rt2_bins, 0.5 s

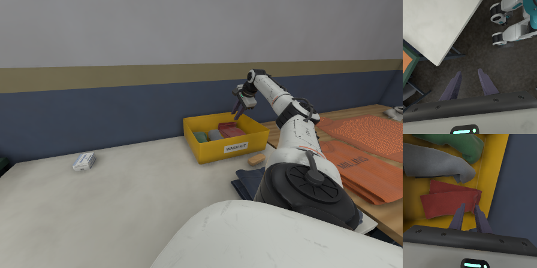R 260 -895 147, 35 -36 -86, 60 -62 50, 29. L 365 315 221, 15 -10 -98, -99 -1 -15, 51. Base. Head -66 29. Camera 107 -83 462, 36 -80 -48, -91 -41 0

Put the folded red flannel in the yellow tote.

0 105 165 144 172 170 132 197 128 128 128 128 128 128 154 128 128 128 128 128
